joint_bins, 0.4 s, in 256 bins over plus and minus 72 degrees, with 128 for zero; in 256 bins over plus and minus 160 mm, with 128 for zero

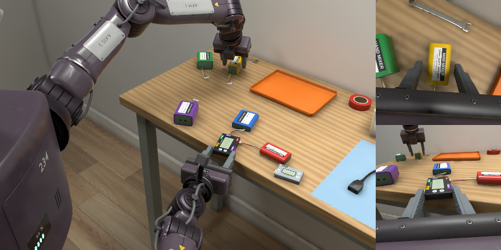R joints 63 -2 -102 85 17 -15 -116, 413 359 14, 31 95 -5, 95 -31 0, 50. L joints -43 119 6 48 -55 19 -28, 440 808 34, 12 45 -88, 97 -25 0, 56. Torso joints 579. Camera 424 -413 668, -10 80 -59, 99 11 -2

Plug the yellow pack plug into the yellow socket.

128 128 128 128 128 128 128 87 121 129 130 124 132 131 129 130 128
